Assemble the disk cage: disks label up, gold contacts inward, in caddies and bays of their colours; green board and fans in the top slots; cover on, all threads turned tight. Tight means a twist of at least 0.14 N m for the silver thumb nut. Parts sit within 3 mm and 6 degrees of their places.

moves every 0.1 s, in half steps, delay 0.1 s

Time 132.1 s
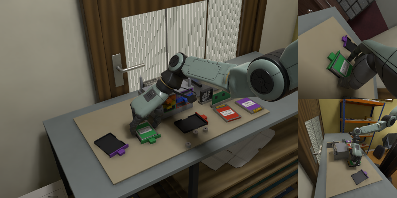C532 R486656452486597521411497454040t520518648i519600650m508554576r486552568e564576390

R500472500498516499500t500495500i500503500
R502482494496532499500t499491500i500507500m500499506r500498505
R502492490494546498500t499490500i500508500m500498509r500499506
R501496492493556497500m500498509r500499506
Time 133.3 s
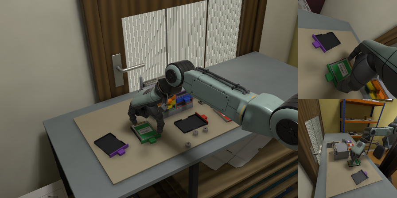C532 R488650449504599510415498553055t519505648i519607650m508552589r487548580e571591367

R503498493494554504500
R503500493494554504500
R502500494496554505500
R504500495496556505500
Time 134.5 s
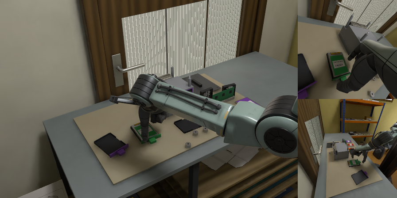C532 R491650444492600504534499594055t519505648i519607650m508552589r487548580e560589361

R504502491503564508500
R504502491504564506500
R502502490504560506500
R504502491505550504500
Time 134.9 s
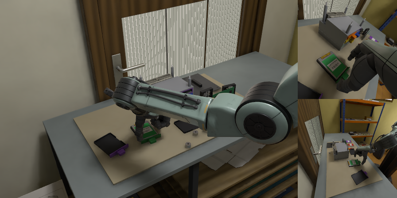C532 R491651442490599512574499567055t519505648i519607650m508552589r487548580e550583365

R503502493503536503500
R500500496501524503500
R501500498500512500500
hold
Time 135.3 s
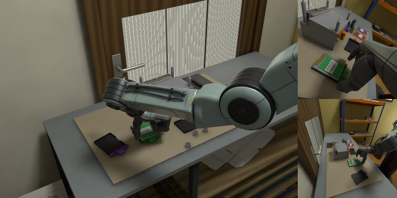C532 R492651441491598517588500547055t519505648i519607650m508552589r487548580e543576368

hold
R500500500
R499512497499502502500
R499524497497504501500
R498528499
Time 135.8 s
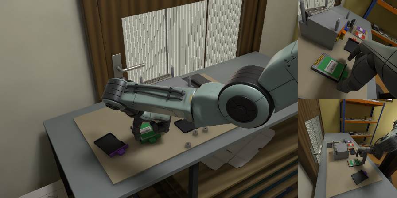C532 R492652441491598517589500546055t519505648i519607650m508552589r487548580e542575369

R500526500500502500500
R501516498
hold
hold
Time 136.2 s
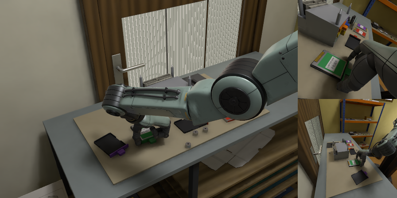C532 R492657441491598517590500544055t519506648i519607650m508552589r487548580e539572371

hold
hold
Ri501500500
hold
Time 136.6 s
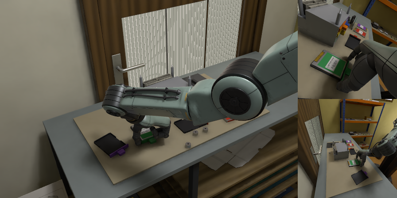C532 R492657440491598517590500544055t520506648i519607650m508552589r487548580e539572371

hold
Rt500504500i500497500
Rt500506500i500495500
hold
Rt500506500i500494500
Rt500506500i500494500
Rt500501500
Ri500494500
Rt500507500i500493500
Rt500521499i501481499m500500497r500501497
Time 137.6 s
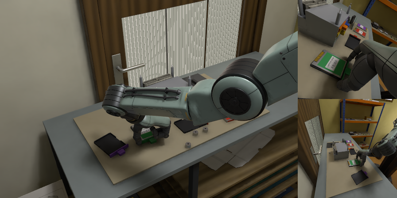C532 R492657440491598517590500544049t520509648i520602650m508552589r487548580e539572371

Rt502535496i503469496m500500496r500500496
Rt502537494i504465494
Rt502538493i504464493m500500496r500500497
R503504499m500500496r500500497
Rm500500496r500500497
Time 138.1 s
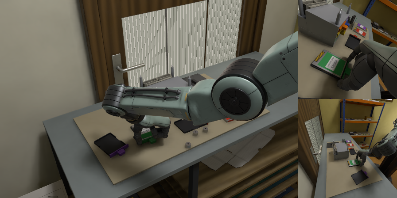C532 R492657440491598517590500544045t520512649i520600650m508553585r487548576e539572371

Rm500500496r500501497
Rm499499505
Rm500501507
Rm499501507
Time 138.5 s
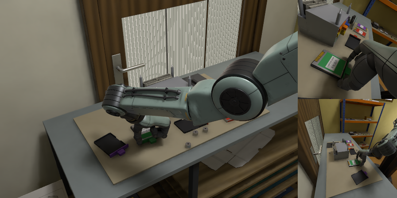C532 R492657440491598517590500544045t520512649i519600650m508552581r487549572e539572370

Rm499502508
Rm499502508
Rm500502508
Rm500503508
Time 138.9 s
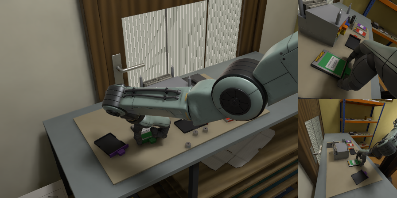C532 R492657440491598517590500544046t520512649i519600650m507554592r487549572e539572370

Rm500503508
Rm500504508
Rm500504508
Rm500505508
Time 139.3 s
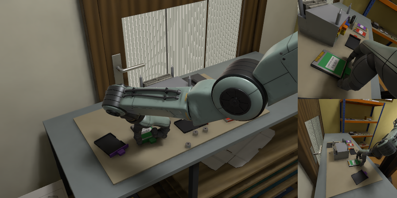C532 R492657440491598517590500544047t520512649i519600650m507557602r487549572e539572370

hold
hold
Rm500493500
Rm499502505
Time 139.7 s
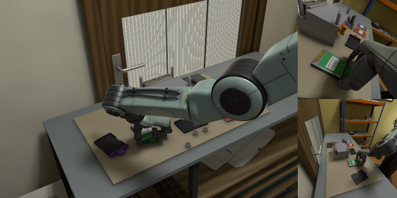C532 R492657440491598517590500544050t520512649i519600650m507561610r487549572e539572370

Rm499503506
Rm499506508
hold
Rm500501505
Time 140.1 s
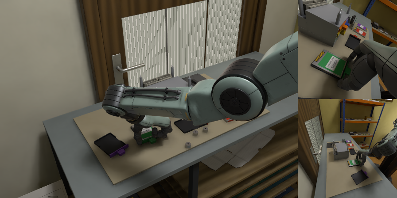C532 R492657440491598517590500544050t520512649i519600650m506563616r487549572e539572370

Rm500501504
Rm500501504
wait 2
Rm500493501
hold
